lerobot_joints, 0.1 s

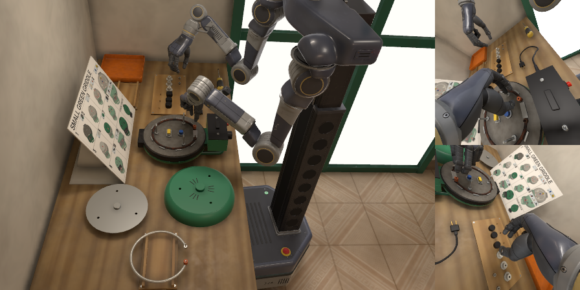R joints 47 17 -4 106 41 -109 -61, 388 -341 163, 0 0 -100, 80 60 0, 28, tips 15 25 125, 24 68 125, 6 68 125, -10 40 66, -21 39 60. L joints -9 17 -22 101 35 -90 -45, 361 -57 133, 0 0 -100, -9 100 0, 22, tips 15 -28 124, 23 -65 125, 6 -65 125, -10 -40 66, -21 -39 60. Torso joints 665. Base. Camera 548 1085 1092, -18 -70 -69, -98 17 8
{"right_j1.pos": 46.8, "right_j2.pos": 16.6, "right_j3.pos": -4.1, "right_j4.pos": 105.9, "right_j5.pos": 40.6, "right_j6.pos": -109.5, "right_j7.pos": -61.4, "right_grip.pos": 29, "right_thumb_x.pos": 15.1, "right_thumb_y.pos": 25.3, "right_thumb_z.pos": 124.7, "right_index_x.pos": 23.9, "right_index_y.pos": 68.5, "right_index_z.pos": 125.5, "right_middle_x.pos": 5.7, "right_middle_y.pos": 68.4, "right_middle_z.pos": 124.8, "right_ring_x.pos": -10.0, "right_ring_y.pos": 40.2, "right_ring_z.pos": 66.0, "right_little_x.pos": -21.5, "right_little_y.pos": 38.9, "right_little_z.pos": 59.6, "left_j1.pos": -9.2, "left_j2.pos": 16.5, "left_j3.pos": -22.3, "left_j4.pos": 100.6, "left_j5.pos": 35.0, "left_j6.pos": -90.2, "left_j7.pos": -44.7, "left_grip.pos": 23, "left_thumb_x.pos": 14.6, "left_thumb_y.pos": -28.2, "left_thumb_z.pos": 124.3, "left_index_x.pos": 23.3, "left_index_y.pos": -65.2, "left_index_z.pos": 124.9, "left_middle_x.pos": 6.3, "left_middle_y.pos": -65.1, "left_middle_z.pos": 125.1, "left_ring_x.pos": -10.1, "left_ring_y.pos": -40.1, "left_ring_z.pos": 65.9, "left_little_x.pos": -21.5, "left_little_y.pos": -38.8, "left_little_z.pos": 59.7, "t1.pos": 664.8, "forward.pos": 0.0, "left.pos": 0.0, "turn_left.pos": 0.0}

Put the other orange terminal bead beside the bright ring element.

{"right_j1.pos": 46.8, "right_j2.pos": 16.6, "right_j3.pos": -4.1, "right_j4.pos": 105.9, "right_j5.pos": 40.6, "right_j6.pos": -109.5, "right_j7.pos": -61.4, "right_grip.pos": 29, "right_thumb_x.pos": 15.3, "right_thumb_y.pos": 25.4, "right_thumb_z.pos": 124.7, "right_index_x.pos": 24.1, "right_index_y.pos": 68.8, "right_index_z.pos": 125.5, "right_middle_x.pos": 5.7, "right_middle_y.pos": 68.4, "right_middle_z.pos": 124.8, "right_ring_x.pos": -10.0, "right_ring_y.pos": 40.3, "right_ring_z.pos": 66.2, "right_little_x.pos": -21.0, "right_little_y.pos": 39.2, "right_little_z.pos": 59.7, "left_j1.pos": -9.2, "left_j2.pos": 15.8, "left_j3.pos": -22.4, "left_j4.pos": 99.8, "left_j5.pos": 34.7, "left_j6.pos": -89.0, "left_j7.pos": -45.5, "left_grip.pos": 23, "left_thumb_x.pos": 14.6, "left_thumb_y.pos": -27.7, "left_thumb_z.pos": 124.3, "left_index_x.pos": 23.2, "left_index_y.pos": -64.9, "left_index_z.pos": 124.9, "left_middle_x.pos": 6.3, "left_middle_y.pos": -65.1, "left_middle_z.pos": 125.0, "left_ring_x.pos": -10.1, "left_ring_y.pos": -40.1, "left_ring_z.pos": 65.9, "left_little_x.pos": -21.2, "left_little_y.pos": -38.8, "left_little_z.pos": 59.8, "t1.pos": 664.8, "forward.pos": 0.0, "left.pos": -0.1, "turn_left.pos": 0.0}
